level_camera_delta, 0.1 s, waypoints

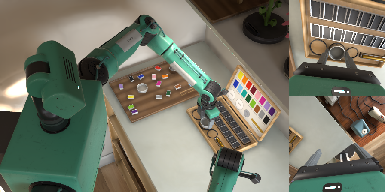R 217 1272 621, 0 100 0, -12 0 -99, 110. L 225 1474 1067, 0 100 -1, 43 -1 -90, 53. Camera 1509, -3 77 64, 100 4 0

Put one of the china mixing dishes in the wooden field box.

R500500500 L500510501500499500490
